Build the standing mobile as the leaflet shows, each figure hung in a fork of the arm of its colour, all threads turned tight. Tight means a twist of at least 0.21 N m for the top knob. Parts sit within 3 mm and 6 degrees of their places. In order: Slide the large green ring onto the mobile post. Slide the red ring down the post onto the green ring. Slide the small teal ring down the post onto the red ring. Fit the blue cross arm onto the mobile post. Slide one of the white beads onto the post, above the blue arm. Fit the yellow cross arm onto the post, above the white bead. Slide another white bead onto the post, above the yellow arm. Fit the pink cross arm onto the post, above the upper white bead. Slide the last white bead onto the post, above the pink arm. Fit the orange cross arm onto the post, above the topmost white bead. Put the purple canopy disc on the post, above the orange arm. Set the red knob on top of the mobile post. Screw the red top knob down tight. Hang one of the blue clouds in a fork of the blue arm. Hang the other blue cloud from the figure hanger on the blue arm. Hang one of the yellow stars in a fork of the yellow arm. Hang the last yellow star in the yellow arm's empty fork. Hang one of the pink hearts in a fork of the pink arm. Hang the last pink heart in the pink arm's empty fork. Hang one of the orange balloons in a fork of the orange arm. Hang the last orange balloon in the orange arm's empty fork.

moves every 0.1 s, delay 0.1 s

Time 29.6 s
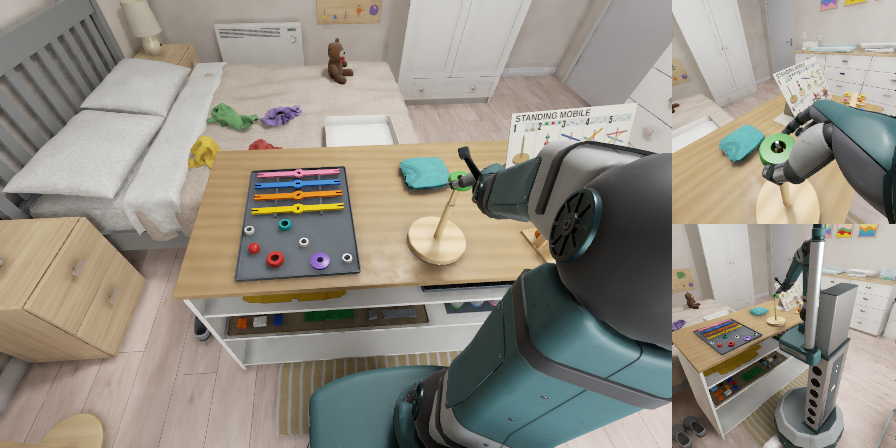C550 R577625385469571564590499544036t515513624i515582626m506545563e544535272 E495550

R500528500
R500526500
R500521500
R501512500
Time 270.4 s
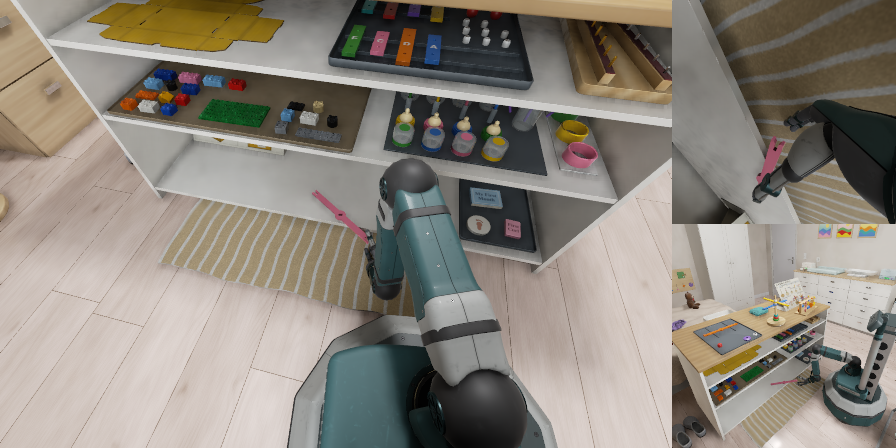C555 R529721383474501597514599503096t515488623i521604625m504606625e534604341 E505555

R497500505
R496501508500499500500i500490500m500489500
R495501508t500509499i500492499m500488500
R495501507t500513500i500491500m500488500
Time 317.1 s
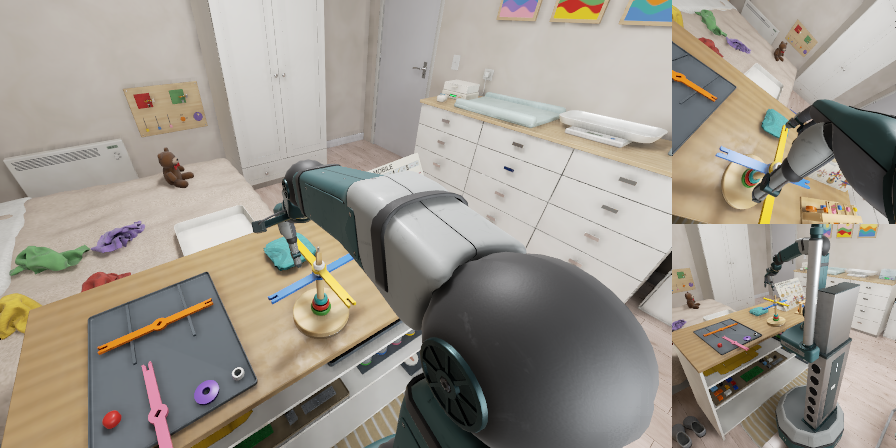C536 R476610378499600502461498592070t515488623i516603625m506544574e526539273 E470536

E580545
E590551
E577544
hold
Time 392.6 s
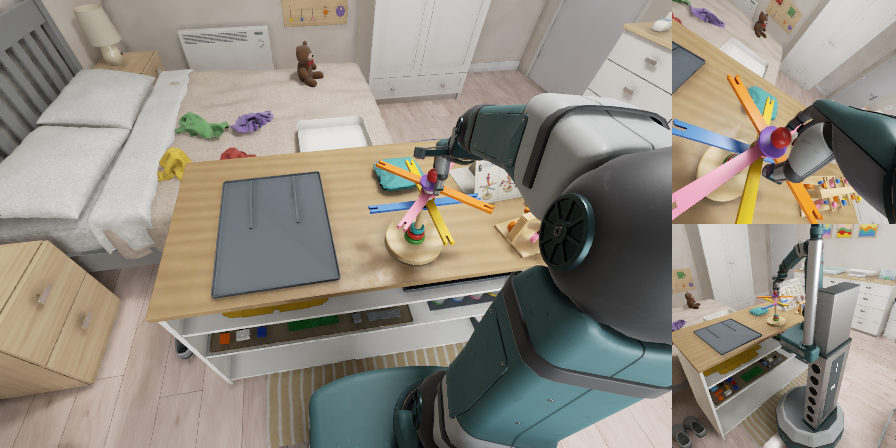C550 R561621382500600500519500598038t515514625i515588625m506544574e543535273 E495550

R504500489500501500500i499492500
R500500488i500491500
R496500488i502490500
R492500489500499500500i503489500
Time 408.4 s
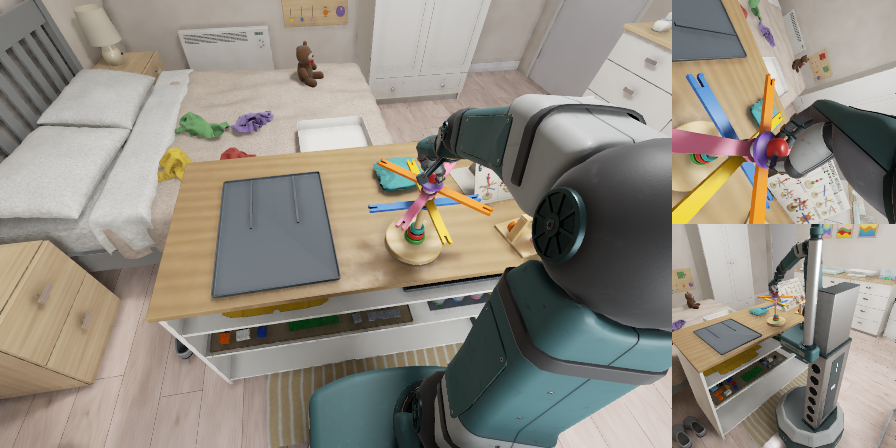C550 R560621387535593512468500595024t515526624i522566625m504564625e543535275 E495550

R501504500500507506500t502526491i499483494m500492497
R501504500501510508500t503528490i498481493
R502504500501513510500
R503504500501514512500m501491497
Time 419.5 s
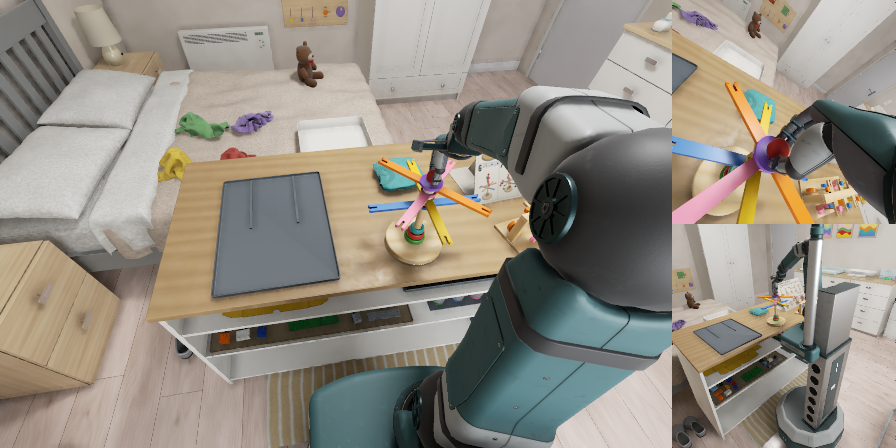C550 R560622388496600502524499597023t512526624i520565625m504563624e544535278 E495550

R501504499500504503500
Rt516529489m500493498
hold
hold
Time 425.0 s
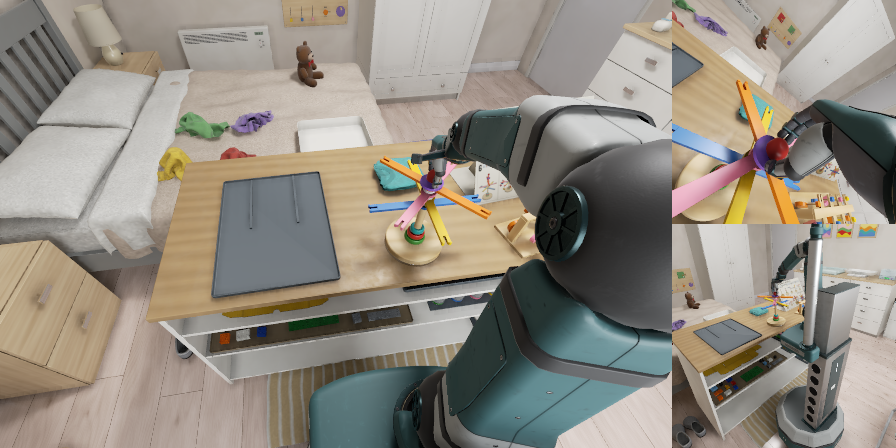C550 R560621387508599508508492599038t515520624i521573626m504573625e543535275 E495550

R497500500498484487500
R497500500498484488500
R497501500498485488500
R498501500498486489500
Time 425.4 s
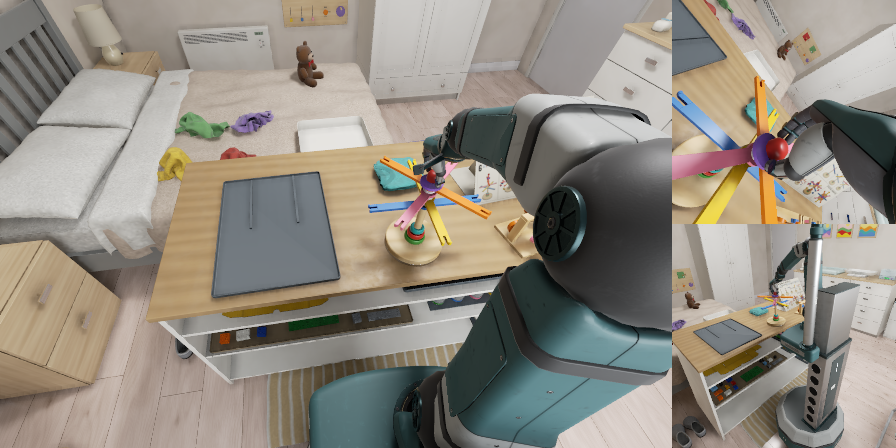C550 R560621387524597509485495599038t515520624i521573626m504573625e543535275 E494550

R499500500499489491500
R499500500499493494500
R499500500500496497500
hold
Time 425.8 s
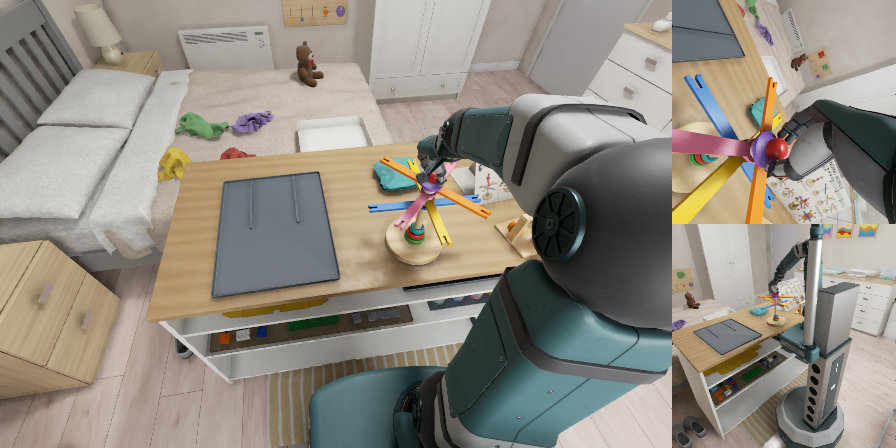C550 R560621387535593512469500595038t515520624i521573626m504573625e543535275 E494550

hold
Rt500505500i500494500m500495500
hold
Rt500505500i500494500
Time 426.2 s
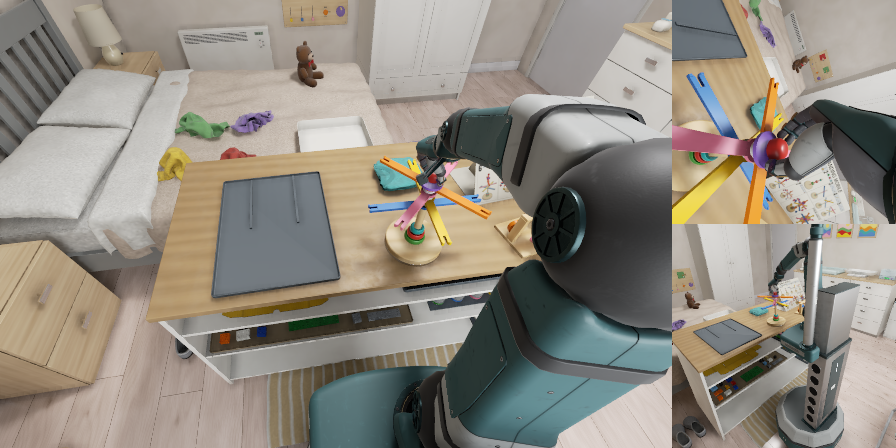C550 R560621387536593512468500595034t515522624i521571626m504571625e543535275 E494550

Rt500501500i500494500m500495500
Rt500499500i500499500
Rm500495500
Rm500495500
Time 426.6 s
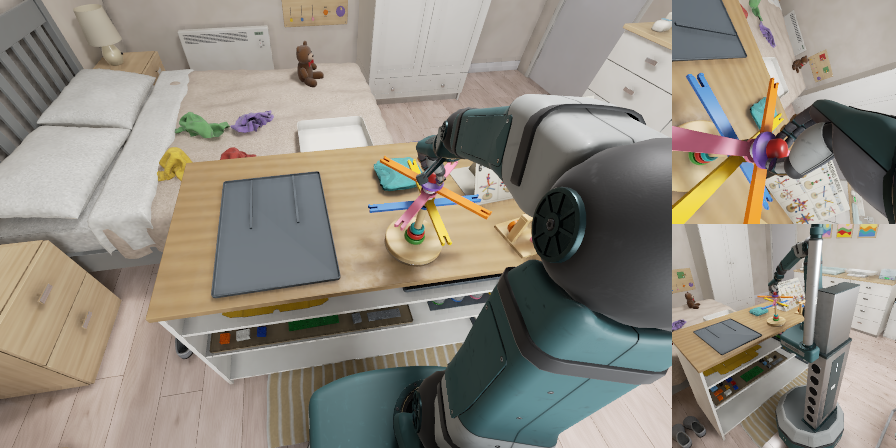C550 R560621387536593512468500595029t515523625i521568626m504565625e543535275 E495550

Rt500502500i500497499m499500500
Rt501513498i500490498m500497499
Rt502523494i499484495m500494497
Rm501493497
Ri499484495m500492497
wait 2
R501502500499502502500
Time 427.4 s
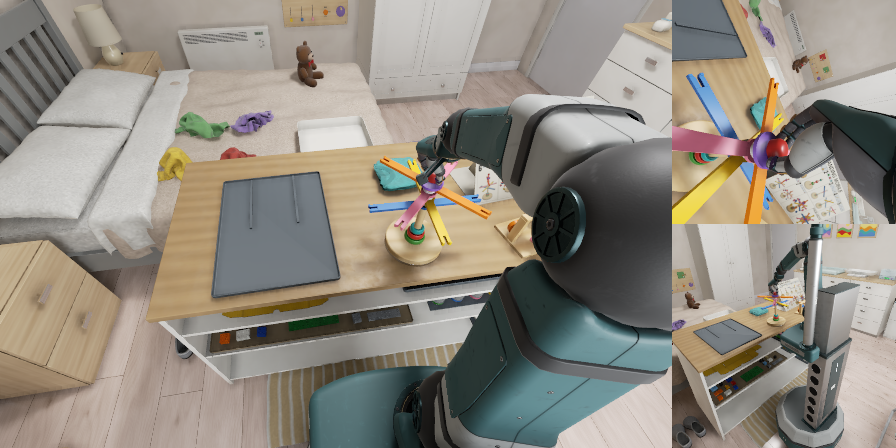C550 R560621387536593512468500595024t515525624i521566625m504563625e543535275 E494550

R501504500499504504500
R502504500498508506500
R503504500498510508500t503524493i499483495m501493497
R503504500498509507500t504527491i499482494m501492497
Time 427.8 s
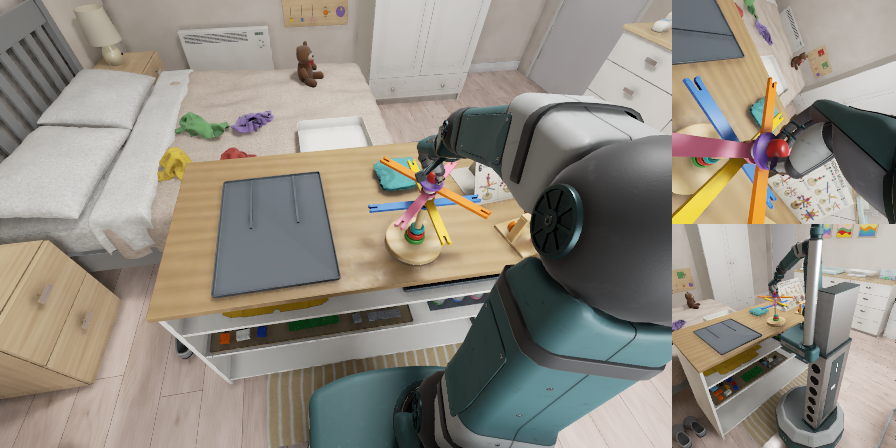C550 R560622388532594510473499596024t514525624i521565625m503563625e543535276 E494550

R502503500498507506500t505529490i499480493m501491497
hold
R502504500499502502500
Rt507529490
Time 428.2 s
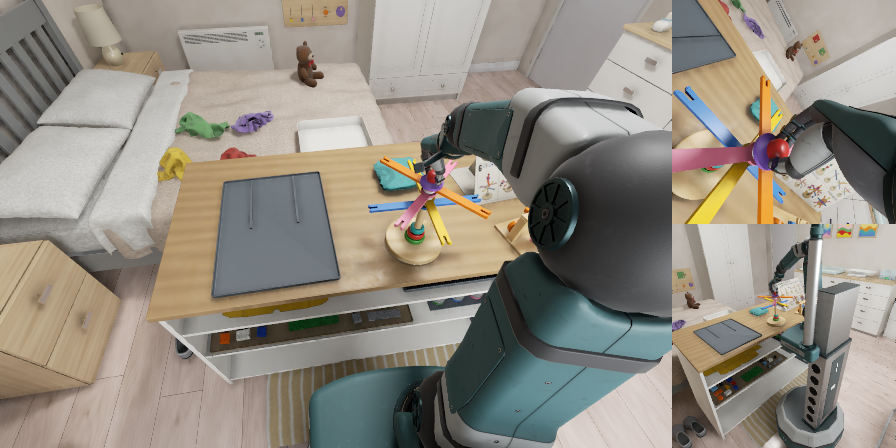C550 R560622388525597505483500598023t512526624i521565625m504562625e543535277 E494550

hold
hold
R501503499499503502500
R502503500499506504500
R502504500499508506500
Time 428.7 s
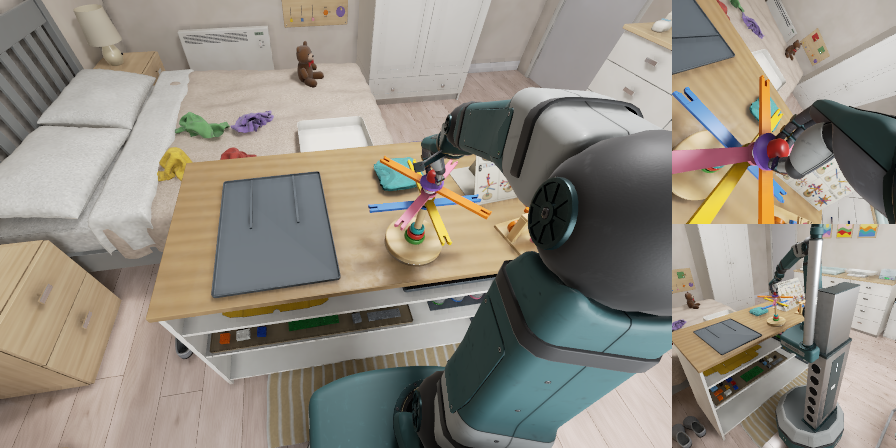C550 R560622388524597504484499599023t512526624i521565625m504563625e543535277 E495550

R503504500499510507500t509529490
R503504500499509507500
R502504499499507505500
R502504499499504503500
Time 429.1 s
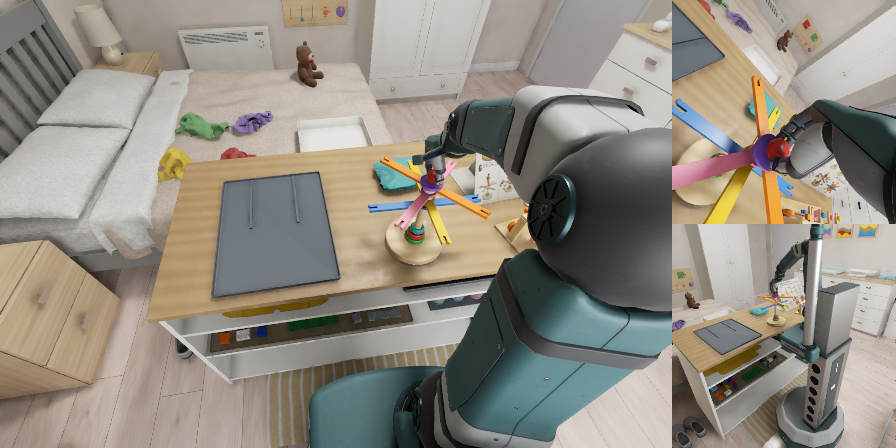C550 R560622388516599501496499600023t511526624i521565625m504562625e544535278 E495550

Rt512529490i499480493
hold
hold
R501504499499503502500
R502504499500506504500t513529490
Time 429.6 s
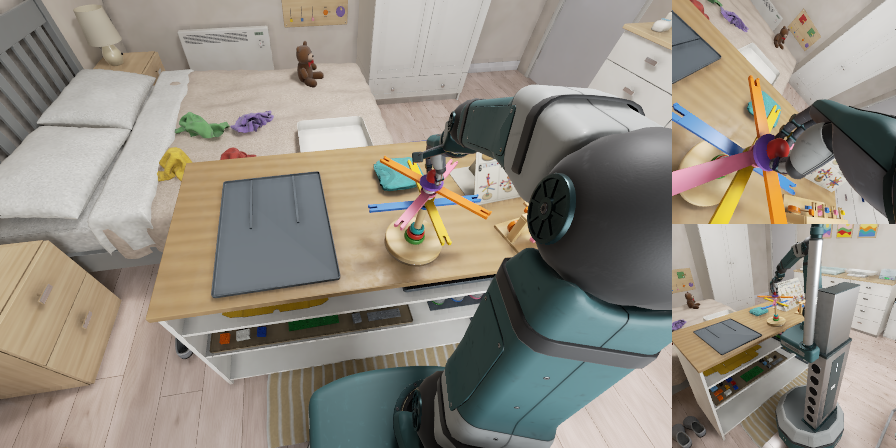C550 R560622388513599501499499600022t511526624i522565625m504562625e544535278 E494550

R502504499500509506500
R502504499500510507500
R502504499500509506500t515529489
R502504499500507505500
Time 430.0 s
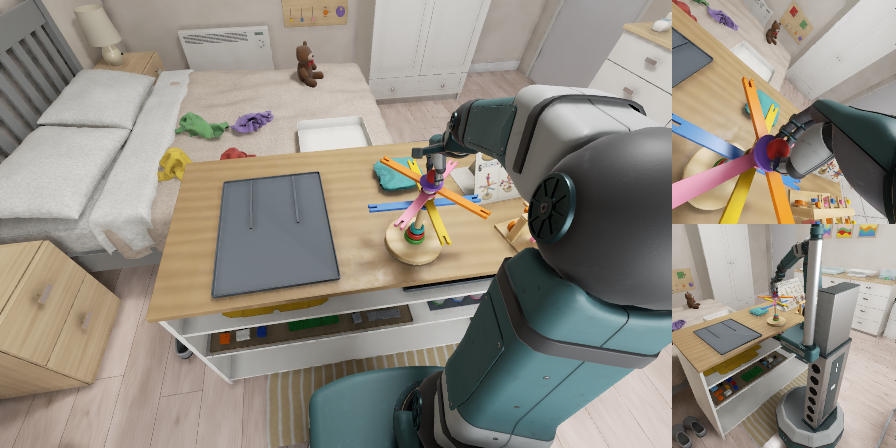C550 R560622388507600500509499600022t510527624i523564625m504563625e544535278 E495550

R502504499499505503500t517529489i497480492
hold
hold
R501502499500499499500t518529489
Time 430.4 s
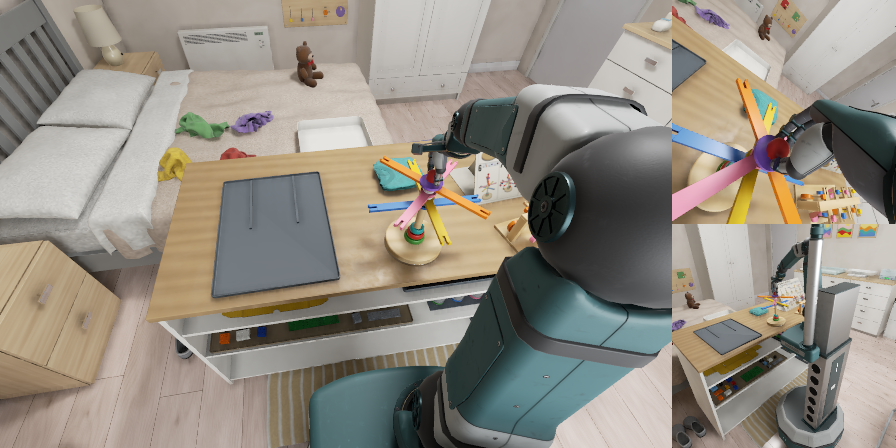C550 R560622388502600500515500599022t510527624i522565625m504563625e544536278 E494550

R501500499500498498500
R501499499499498498500
R501498499499498498500t512522493i499484495m500493497
Rt505508499i499494499m500498499
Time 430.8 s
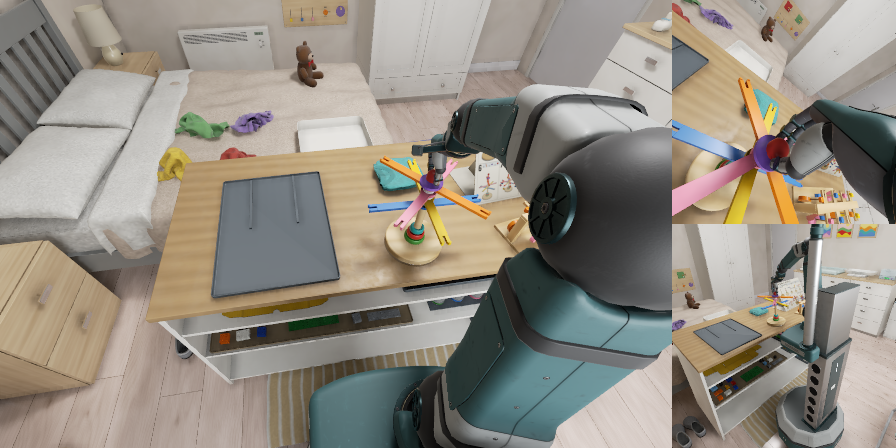C550 R560622387505600500511500599022t511527624i521565625m504563625e544536278 E494550

Rt499499500i500501500m500501500
R501499500t499497500i500503500m500503500
Rt500495500i500505500m500505500
Rt503489499i500513499m501514499
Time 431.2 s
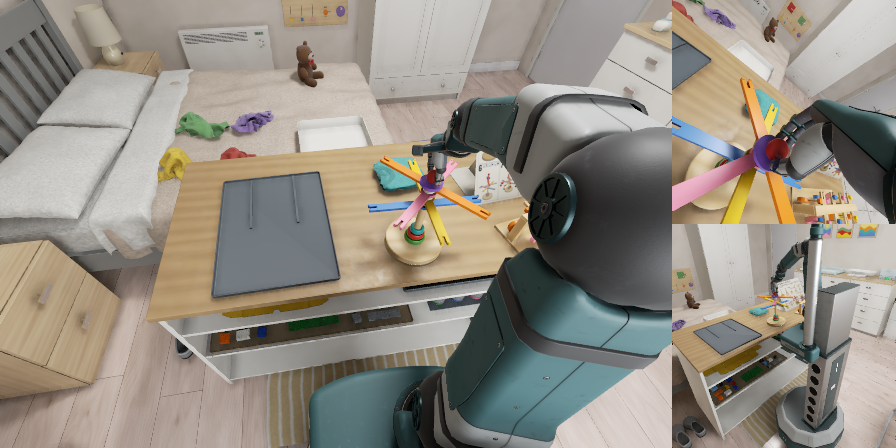C550 R560621387506600499510500600027t509524624i521567626m503564625e544535278 E495550

Rt505491500i500510500m501512500
Rt504495500i500506499
hold
Rt501501501i500499500
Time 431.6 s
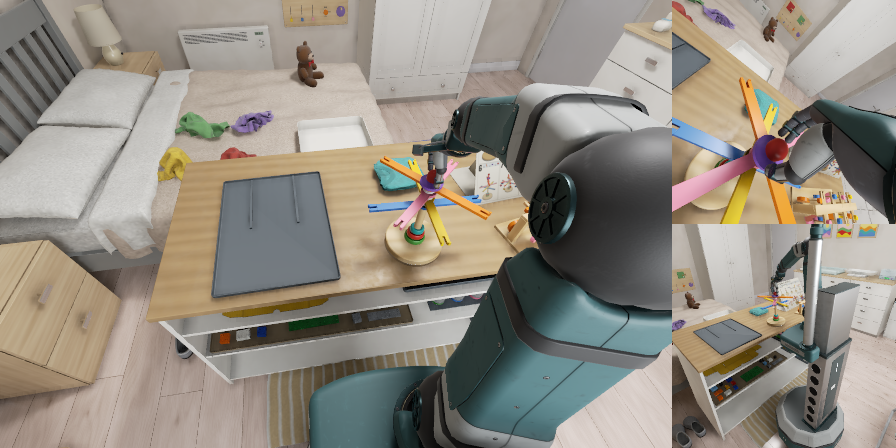C550 R560621387505600499510500599047t514515624i522578625m504577625e544535278 E494550

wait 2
R500488500501502502500
R501476499502505503500t501500500
R501471499503506504500
R501475499502505503500
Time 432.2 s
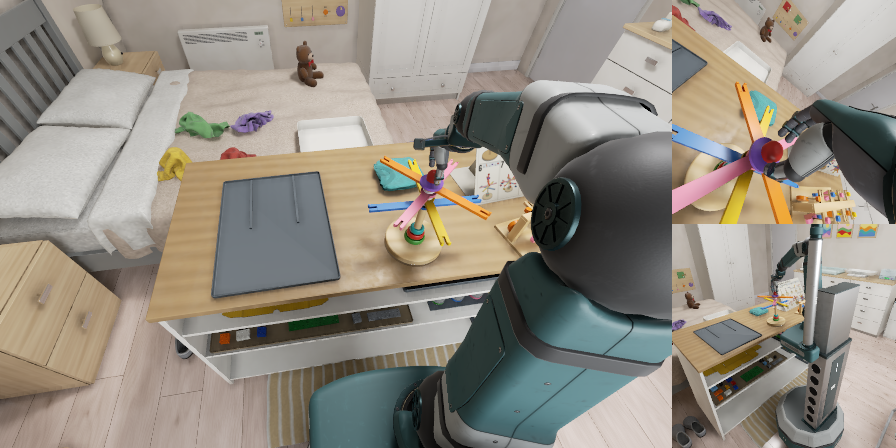C550 R560617387503600501514499599046t515516625i521577625m504577625e544535276 E494550

R500485500501503502500
R500494500
hold
hold
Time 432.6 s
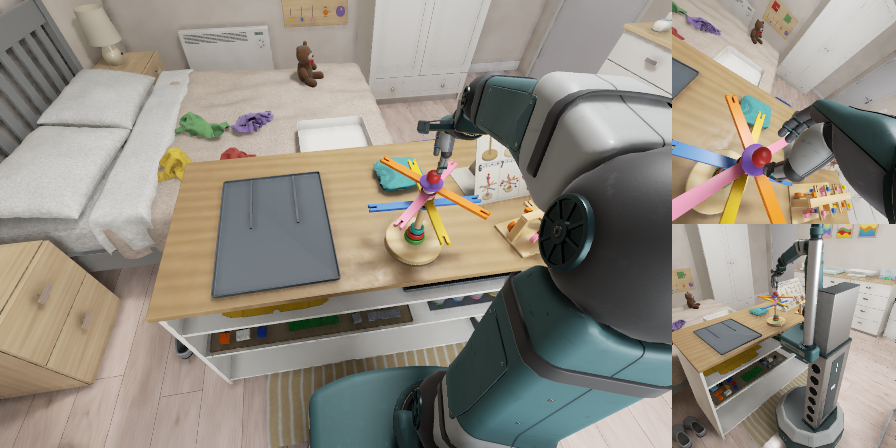C550 R560610387500600503518497598046t515516625i521577625m504577625e543535273 E494550

hold
Rt500497500i499505501m500496498
Rt500489501i498514501m500480487
Rt500479500i495522500m501472472
Rt500477499i495522498m502472458
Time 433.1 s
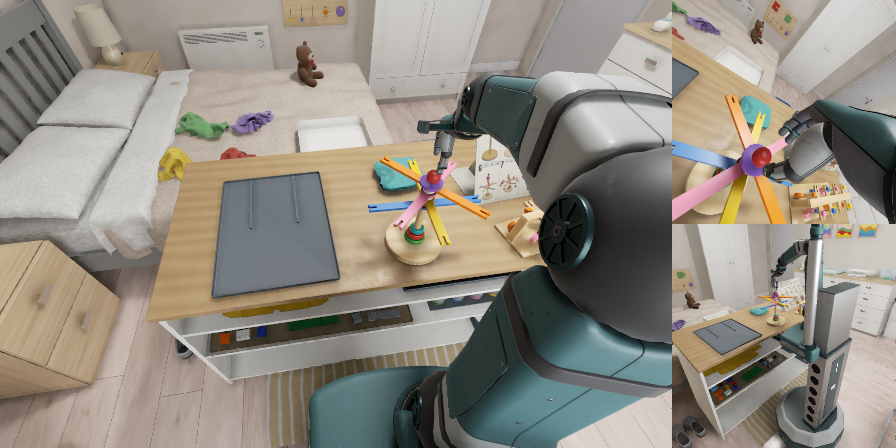C550 R560610387500600503518497598049t515513625i521583626m504571622e543535273 E495550

Rt500482497i496515497m502486464
Rm501495478
hold
Rm500499497
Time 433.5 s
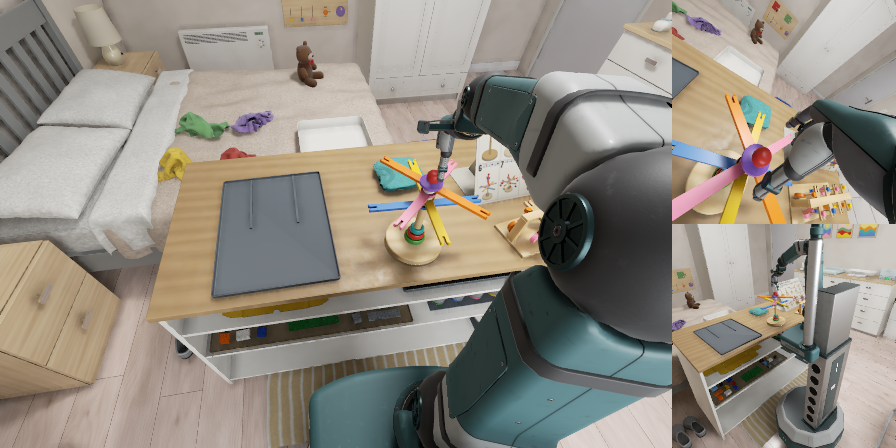C550 R560610387500600503518497598070t515489623i516605624m506544578e543535273 E495550

R500500502t500510501i500495501
R501501512500499499500t500517502i500489502m500500499
R501502525499497499500t500516501i500486501
R502507539499496498500t500513500i500486500
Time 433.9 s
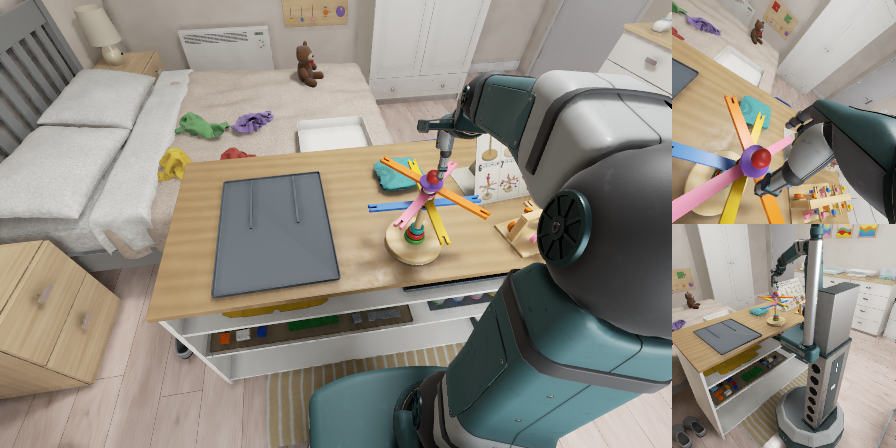C550 R561610389501600503518497598060t515497624i515600625m506543575e543535275 E494550

R502512548499495497500t500511500i500488500
R503522550499494496500t500507500i500489500
R503531548499494496500t500505500i500494500
R503539543499495497500t500501500i500499500
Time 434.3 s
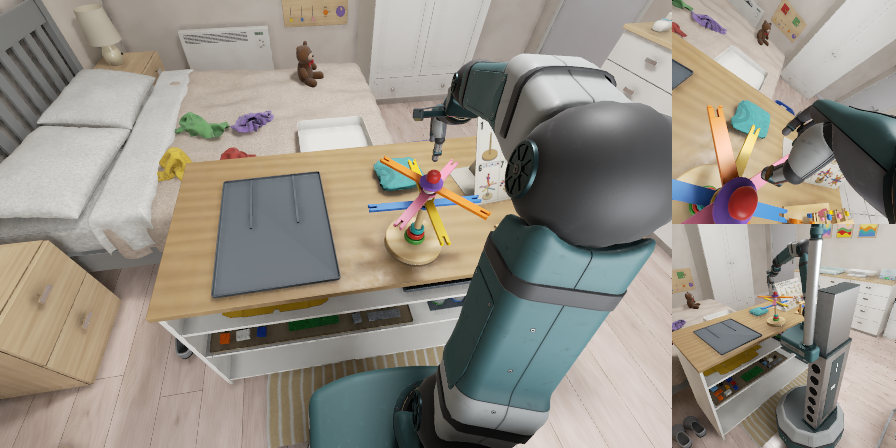C550 R562615406504600500511499599037t515511624i515584625m506544574e546539293 E494550

R503543537500496497500t500506500i500496500m500500499
R502542528501497498500t500501500i500499500m500499500
R501538519501498498500t500504500i500494500m500500499
R499526509t500498500i500501500m500500501
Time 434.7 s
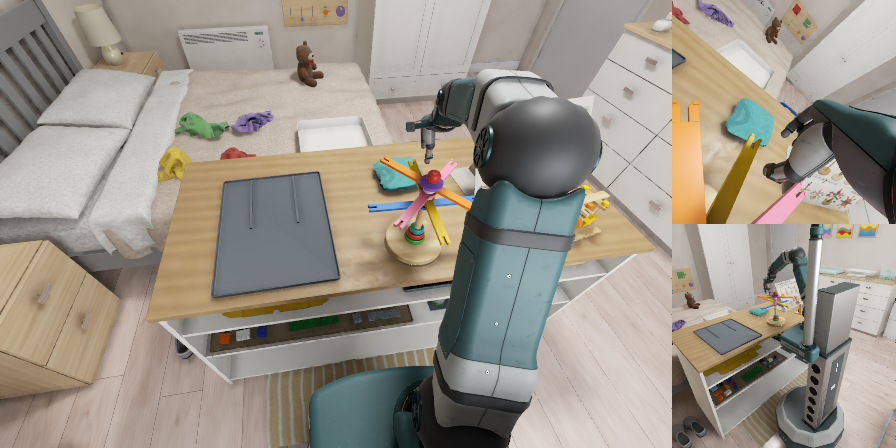C550 R563632422508600499505500600031t515516624i516579625m506543574e549548311 E495550

R497515503500499500500
R496506500
R497502500
R497500500
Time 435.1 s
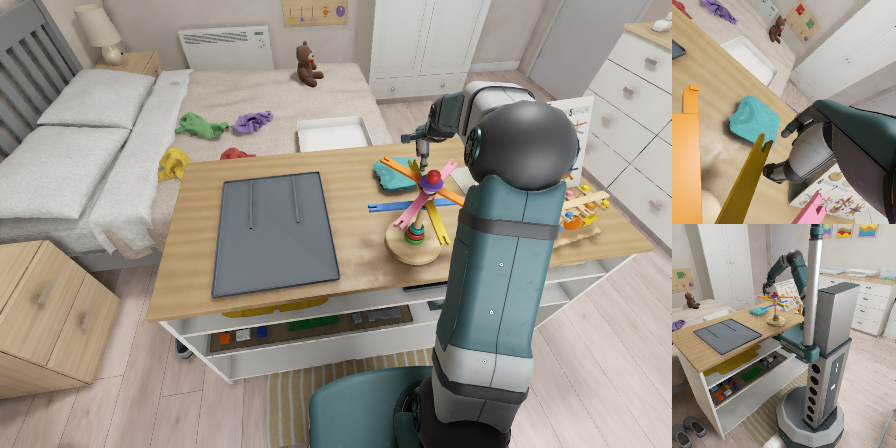C550 R562639424509600499503500600032t515514624i515580625m506543575e549551315 E494550

R497500500500499500500
hold
R498500500
R498499500
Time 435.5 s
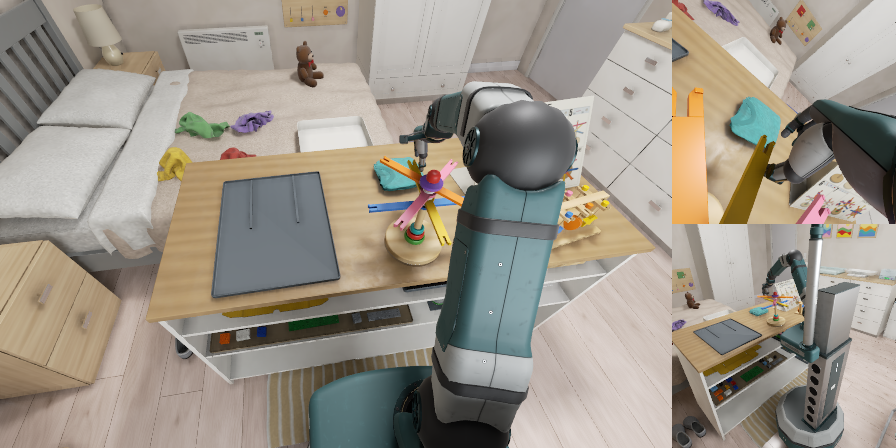C550 R561639424509600499502500600033t515514624i515580625m506543575e549551315 E495550

R497499500
R498500500t501500500
Rt502500500
R502500500
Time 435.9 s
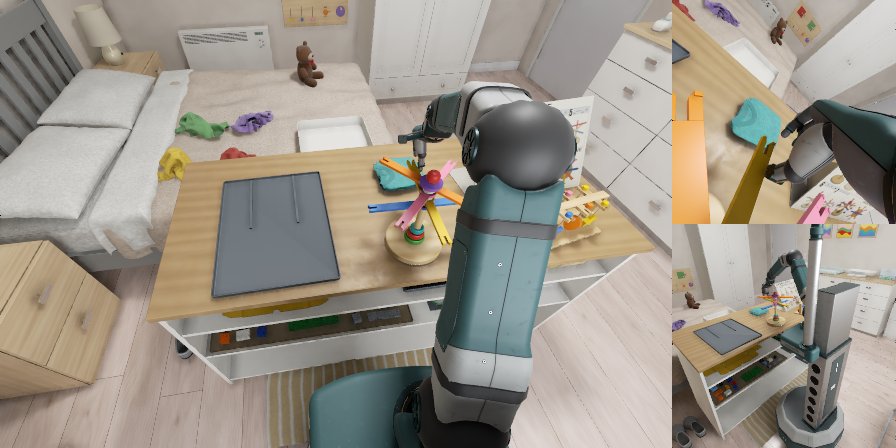C550 R560639424509600499502500600033t514514624i515580625m506543575e548551315 E495550

R505500500
R506500500500501500500
R506500500t502500500
Rt501500500
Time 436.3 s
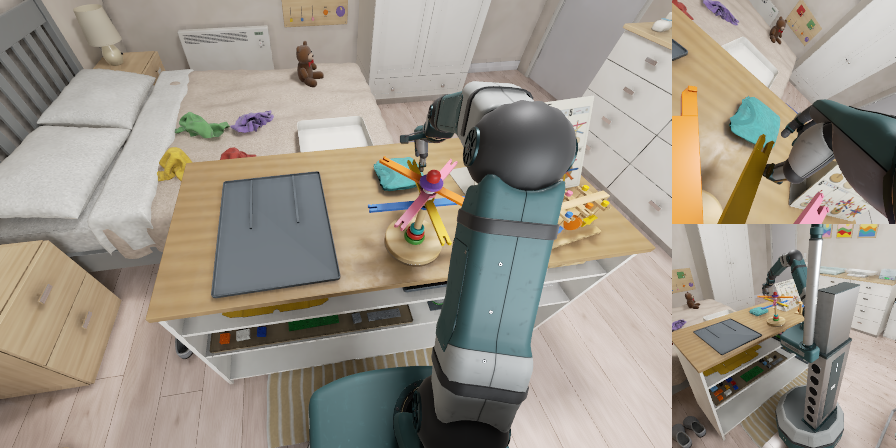C550 R562639424509600499503500600033t516514624i515580625m506543575e549551315 E494550

Rt499500500
hold
hold
R500490500
R501480499
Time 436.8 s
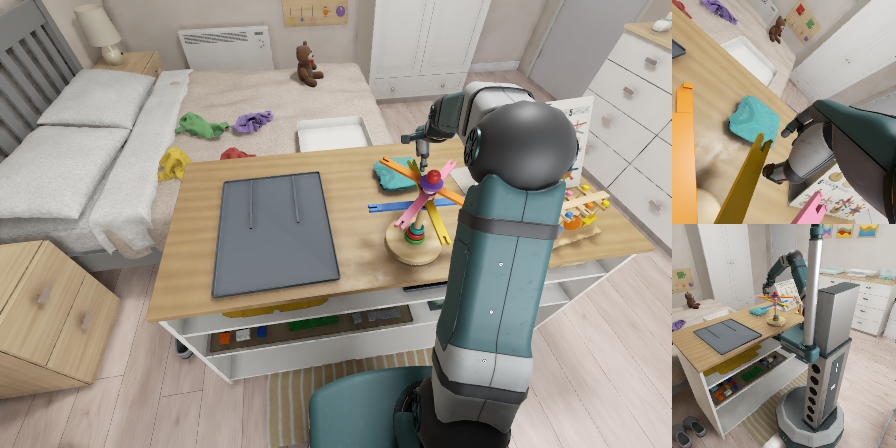C550 R563639424509600499503501600033t515514624i515580625m506543575e549552315 E495550

R502474495501497498500
R504476491501494495500
R508481485502491492500
R511487479502489489500
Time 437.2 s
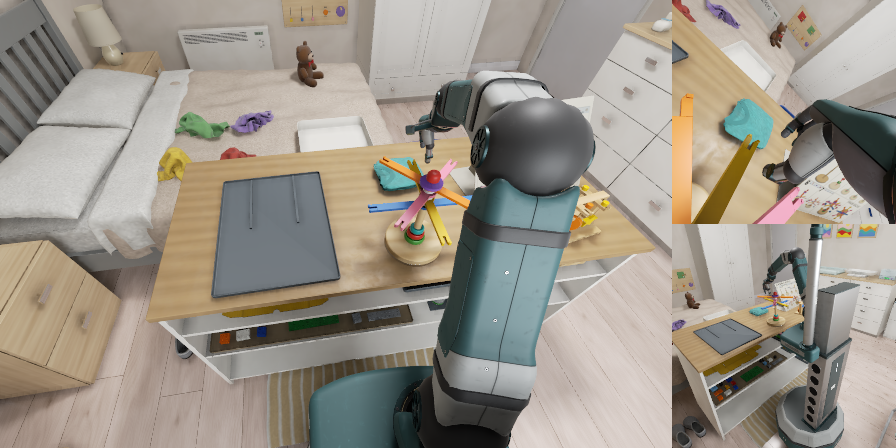C550 R564629422513599501498499600033t515514624i515580625m506543575e549548311 E494550

R515492471502488487500
R517496467501488487500
R517501468501489487500
R515506474501490488500
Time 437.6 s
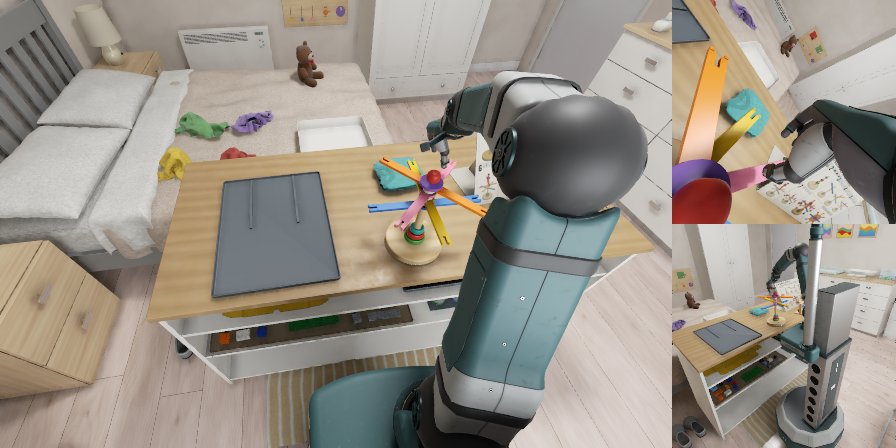C550 R570626411530595508481498598033t515514624i515580625m506543575e548542300 E495550

R510513483501492491500
R506517491500495494500
R504516495
R504511497500500499500
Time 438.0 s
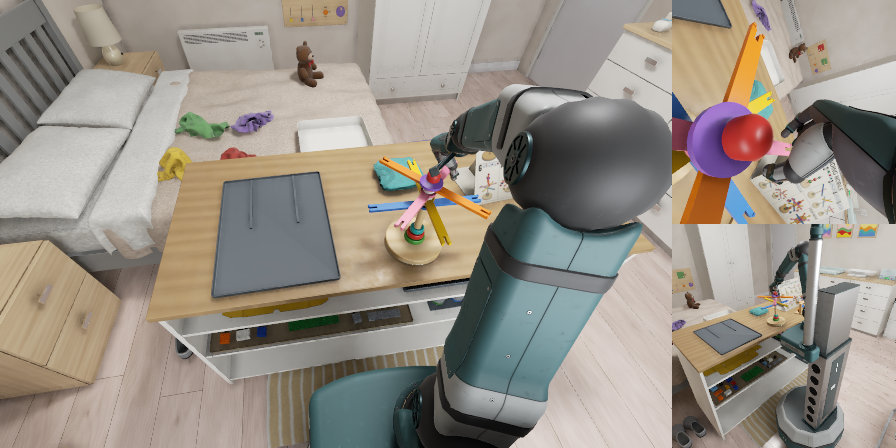C550 R574632404540591512471500596033t515514624i515580625m506543575e548540295 E495550

R504505498
R503502498
hold
R502500499
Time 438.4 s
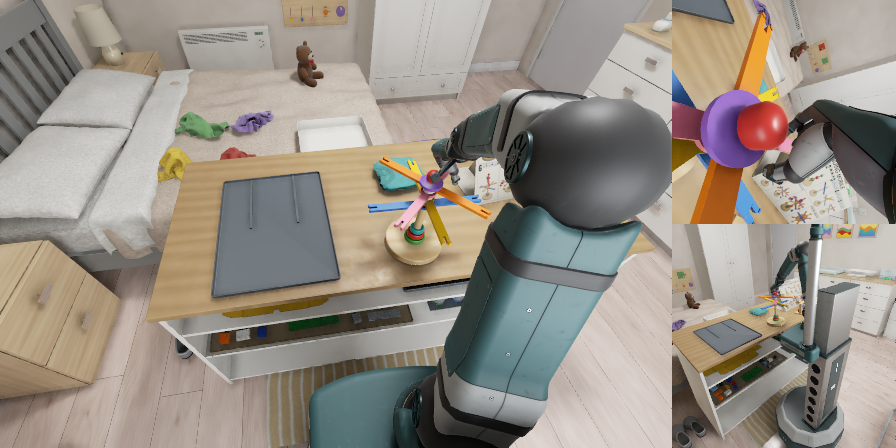C550 R576634404541591512472500596033t515514624i516580625m506543575e549541296 E494550

R502500498500501500500i499499500
R503500498
hold
R503500499i500498500
